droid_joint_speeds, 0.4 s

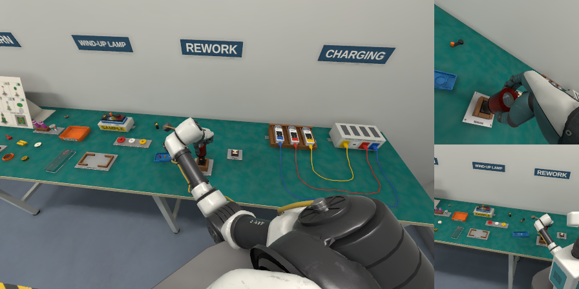R joints 25 -4 83 -32 -84 49, 543 -282 157, 0 0 -100, 62 -78 0, 43, tips 15 15 124, 24 74 125, 6 73 125, -10 41 60, -21 40 54. Torso joints 457. Base. Head -34 47. Camera 57 -47 758, 56 -37 -74, -55 -83 0

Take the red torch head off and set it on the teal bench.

[-0.14, 0.53, 0.40, 1.67, 0.15, -1.88, 0.71, 0.000, 0.000, 0.000, 0.000, 0.000, 0.000, 0.000, 0.000, 0.000, 0.000, 0.001, -0.004, 0.000, 0.001, -0.002, 0.000, 0.000, 0.000, 0.000, 0.00, 0.00]
